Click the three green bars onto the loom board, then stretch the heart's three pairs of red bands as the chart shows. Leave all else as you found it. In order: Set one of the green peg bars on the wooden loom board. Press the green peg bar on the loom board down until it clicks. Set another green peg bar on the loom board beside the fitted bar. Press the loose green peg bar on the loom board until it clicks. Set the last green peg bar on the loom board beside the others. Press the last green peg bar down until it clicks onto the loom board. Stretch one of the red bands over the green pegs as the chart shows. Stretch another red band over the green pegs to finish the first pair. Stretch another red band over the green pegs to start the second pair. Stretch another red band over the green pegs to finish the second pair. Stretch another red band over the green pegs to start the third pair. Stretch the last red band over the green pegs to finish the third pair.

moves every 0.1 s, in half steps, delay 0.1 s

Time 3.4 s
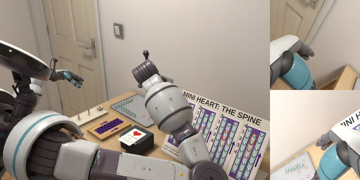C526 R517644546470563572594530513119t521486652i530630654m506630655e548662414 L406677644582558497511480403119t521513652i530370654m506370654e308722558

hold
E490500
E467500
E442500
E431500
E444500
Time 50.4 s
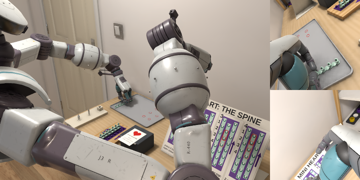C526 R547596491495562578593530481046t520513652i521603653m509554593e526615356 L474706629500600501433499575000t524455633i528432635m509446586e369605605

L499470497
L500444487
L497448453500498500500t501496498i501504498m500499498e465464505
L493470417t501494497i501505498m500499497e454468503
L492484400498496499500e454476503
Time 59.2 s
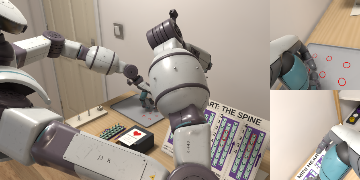C526 R547596491495562578593530481046t520513652i521603653m509554593e526614356 L514704604498599490400498505000t524456633i527427636m508446593e387601602

R494502506503498503500
R487504513506496508500
R483508519507492511500e500502500
R476510528509490516500e501500503
R468510531512490519500e499502502
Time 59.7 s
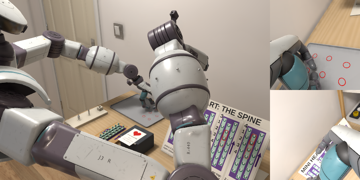C526 R543597495488559580592537486046t520513652i521603653m509554593e526615356 L514704604498599490400498505000t524456633i527427636m508446593e387601602

R462510536515488524500e500504500
R455508538517486529500e499506497
R450506540520486534500e499510502
R448500541522486539500e499508504
R445496542523486544500e499510504
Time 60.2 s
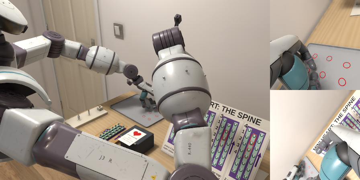C526 R530598506465539585579561504046t520513652i521603653m509554593e526616357 L514704604498599490400498504000t524456633i527427636m508446593e387602602

R443488542525488549500e497510503
R446482539528490554500e496512499
R453474537528492560500e497514501
R461466533528494565500e497514501
R473460531527496569500e497514503
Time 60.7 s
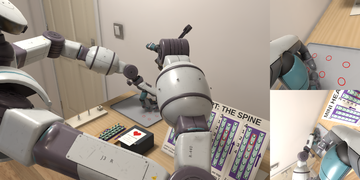C526 R515591517449495586539588528046t520513652i521603653m509554593e526619359 L514704604498599490400498505000t524456633i527427636m508446593e387602602

R486458529526498572500e497516508
R494458530526500577500e497518508
R498464531525502581500e498522512
R500474536520502583500e499526521
R501488540518502584500e498530529
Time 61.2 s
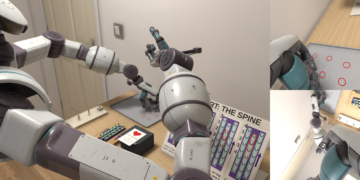C526 R513578525472445579476583550046t520513652i521603653m509554593e525623361 L514704604498599490400498505000t524456633i527427636m508446593e387602602

R501502545514504583500e499532534
R505522548507506585500e498536537
R508542549502506585500e497536539
R503562552497508583500
R491584556489508581500t501500500
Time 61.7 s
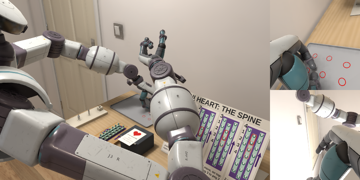C526 R517583538526438574428538558046t520513652i521603653m509554593e525631370 L514704604498599490400498505000t524456633i527427636m508446593e387602602

R474602557482508576500e494536549
R458618555475506572500
R443630548470506568500e493532551
R431636540466506562500e491532550
R420640530463504557500e492528548
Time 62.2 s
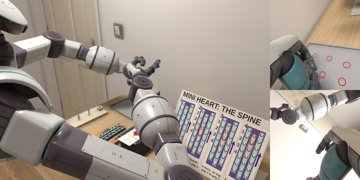C526 R508616552560485579420496560046t521513652i521603653m509554593e524641384 L514704604498599490400498505000t524456633i527427636m508446593e387602602

R414636517461502552500e491522544
R410632505457502544500e492520542
R407620493457500538500e493514540
R406610485459498534500e491514537
R412598478462498531500e493512533
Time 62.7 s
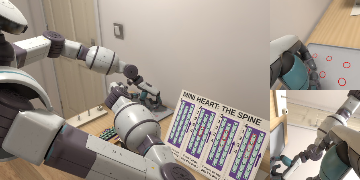C526 R484654554557540572426487566046t521513652i521603653m509554593e520649396 L514704604498599490400498505000t524456633i527427636m508446593e387602602

R418586474464498526500e493510532
R425574472466498520500
R433560473471496517500
R446548473476496515500
R457536477480498510500
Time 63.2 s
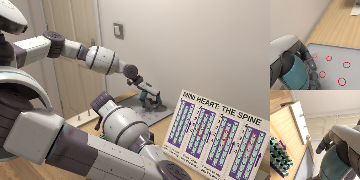C526 R462676546544569557427492567046t521513652i521603653m509554593e518653403 L514704604498599490400498505000t524456633i527427636m508446593e387602602

R470526483485498507500
R482516490490498505500
R493506496
hold
hold
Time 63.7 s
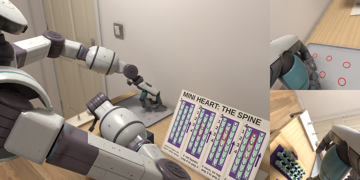C526 R456681542540577550426495567046t521513652i521603653m509554593e517654406 L514704604498599490400498505000t524456633i527427636m508446593e387602602

hold
R481490475
R461484448
R452506437
R456536443
R473558463
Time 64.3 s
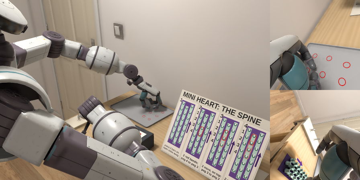C526 R448682532540576550426495567046t521513652i521603653m509554593e515657401 L514704604498599490400498505000t524456633i527427636m508446593e387602602

R490560486
R499538497
hold
hold
R498500499
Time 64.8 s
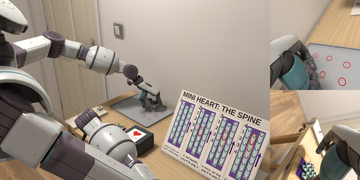C526 R446691529540576550426495567046t521513652i521603653m509554593e511663395 L514704604498599490400498505000t524456633i527427636m508446593e387602602

hold
hold
R501516498
R502530494
R501536492
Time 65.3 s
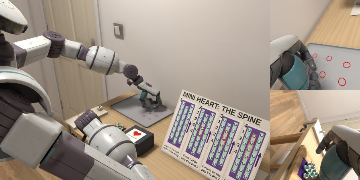C526 R446694528540577550426495567046t521513652i521603653m509554593e510664394 L514704604498599490400498505000t524456633i527427636m508446593e387602602

R501532492
hold
R501504498
hold
hold
hold
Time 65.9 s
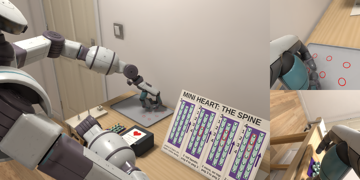C526 R446699527540577550426495567046t521513652i521603653m509554593e508666390 L514704604498599490400498505000t524456633i527427636m508446593e387602602

R500506500
R500512500
R500514500
R500514500
R502516501
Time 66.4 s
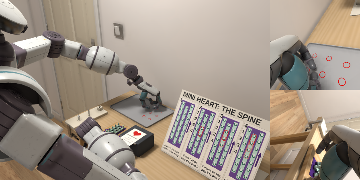C526 R446700527540576550426495567046t519513652i521603653m509554593e508667390 L514704604498599490400498505000t524456633i527427636m508446593e387602602

R502518501
R503520503501500503500t505500501
R505520504t507500501
R507522504t509500501
R507524504t510500501
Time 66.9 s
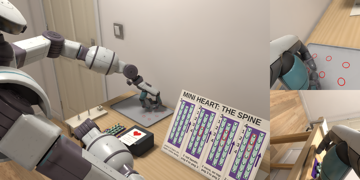C526 R445702527542576550426496567046t514512651i521603653m509554593e506668390 L514704604498599490400498505000t524456633i527427636m508446593e387602602

Rt511501501i501500501
Rt512501501
Rt513501501
Rt515501501
Ri502500500 L502504501
R507526504t514502501 L503512492501500498500
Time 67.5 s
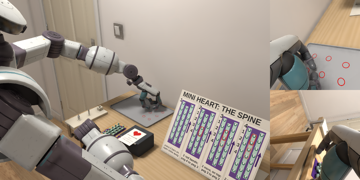C526 R445702527541575551426495567046t514512651i520603653m509554593e506668389 L514704604498599490400498505000t524456633i527427636m508446593e387602602

R507528504 L503522486499498496500e502500501
L501522490
Rt513503502i502500501 L503514499
Rt513503502 L503510503
Rt513504502i503500501 L501510503
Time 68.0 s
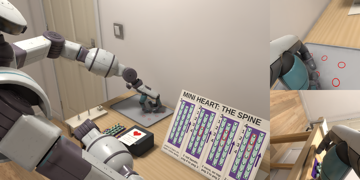C526 R445702527542575551426496567046t514512651i521603653m509554593e506669389 L514708601500599490400500504000t524456633i527427636m508446593e387602602

L501508503
Rt513505501
Rt512505501
hold
Rt512506500
Ri503500500
Rt511506501 L502504505
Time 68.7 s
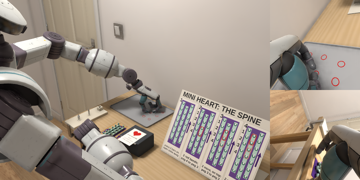C526 R445702526542575551426495568045t514513652i521604653m509554593e506669389 L514709601500599490400500504000t524456633i527427636m508446593e387603602

Rt511507501 L504506508
hold
Ri503499501
Rt510507501 Lt498499500
Rt510508501i504498501
Lt499496500i500504500
Lt499495500i500505500
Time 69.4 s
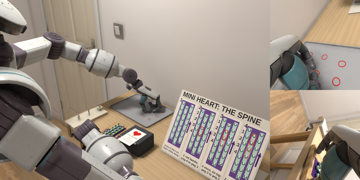C526 R445702526542575551427495568045t513514651i521604653m509554593e506669389 L514709601500599490400500504000t525457633i527427636m508446593e388603602

Rt510508501 Lt499499500i500505500
Lt499501500i500505500
Ri503498500 Li501505499
Rt509507500 Li501505499
Ri503497500 Lt500499500i500501500
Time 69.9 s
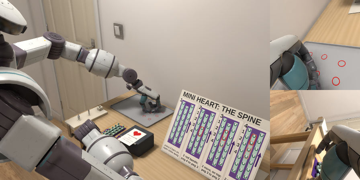C526 R445702526541575551426494567043t513515652i521604653m509554593e506669389 L514709601500599490400500504000t525456633i528434636m508446593e388603602

Lt501492497i501505497m500500498
Lt501485493i502511493m500501496
Rt510506501i503497501 L501500503t501485493i502512493
R505528504 L502490501t500490495i501508495m500500496
L501480503t500492497i501507497m500500496
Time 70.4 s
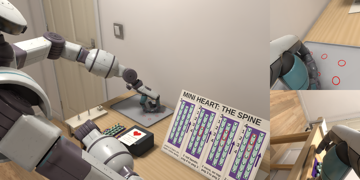C526 R445702527541575552426494567042t512516651i521604653m509554593e506669388 L514709602500599490400500504000t526452633i529438634m508447590e387603602

L501474503t500494497i500505497m500500496
Rt511504501 L501478503t499495498i499504498m500500496
Ri503497501 Lm500500496
L501502503t500496498i500504498m500500496
Lm500499497
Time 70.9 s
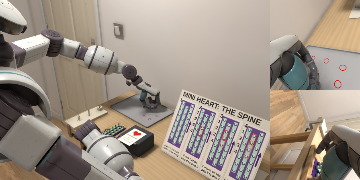C526 R445702527541575552426494567042t512517651i521603653m509554593e506669388 L514703601500599490400501504000t524452633i528437635m508446584e386600602

Rt512504501 Lt500497498i500503498
Rt512503501 Lm500499500
Lm500500501
Lt500497499m500500502
L492484493500506500500i500502499
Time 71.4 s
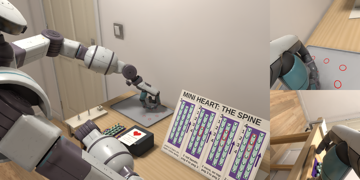C526 R445702527541575552426494567042t512516651i521603653m509554593e506668388 L514703601500599490400500504000t524452633i528437635m508445581e386600602

Rt513502501 L480462478500510500500m500500502e474472508
L462452462500514500500e458464511
L449460444500518500500e447470511
L440480435500520500500m500500501e444482510
Rt513502501i504497500 L439494432501518498500e447488507
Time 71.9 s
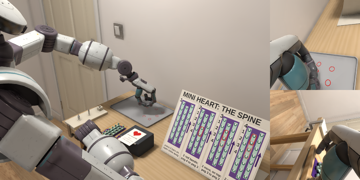C526 R445702527541575552426494567042t512516651i521603653m509554593e506668388 L506694593500600491401501514000t524452633i528437635m509445583e377594605

L437502432501518498500m500500501e447494505
Rt513501501 L437504430498518499500e450496504
L436504427498518499500m500500501e453498503
L437502430501520498500e455498501
Rt513501502i503498501 L437504430501520498500e453502501
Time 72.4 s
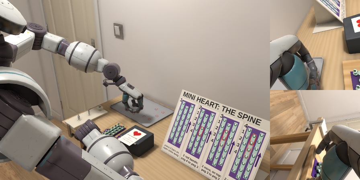C526 R445702527541575552426494567042t513516651i522603653m509554593e506668388 L488693574501600492405503530000t524452633i528437635m509446584e363591606

L437504430498518499500e458502500
L439504432498518499500e460502499
Rt514501501 L441504437500518500500e465502498
L452502448500514500500e475500498
L466504463498510499500
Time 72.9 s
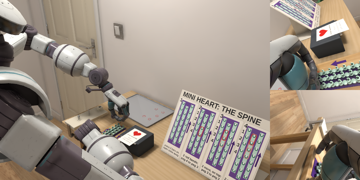C526 R445702527541575552426494567042t513516652i522603653m509554593e506668389 L471693555502600493412505546000t524452633i528437635m509446585e351591606

Rt514500501 L484504480
hold
L501504503499500502500
Ri502499501
hold
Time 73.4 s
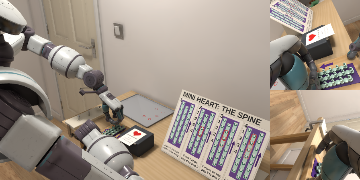C526 R445702527541575552426494567042t513516651i522603653m509554593e506668389 L466693549502600493414505550000t524452633i528437635m509446585e348591606

hold
Rt514500501 L504508501
L505520498
L503526497
Ri503500500 L502526501
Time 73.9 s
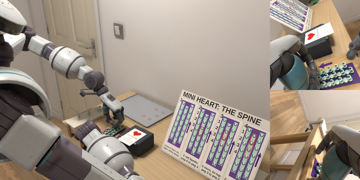C526 R445702527541575552426494566042t513516651i521602654m509554593e506668389 L466695548502600493414505550000t524452633i528437635m509446585e350592606

Rt514499501 L501518503
L501510503
hold
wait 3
L501504503
L499506504499498502500
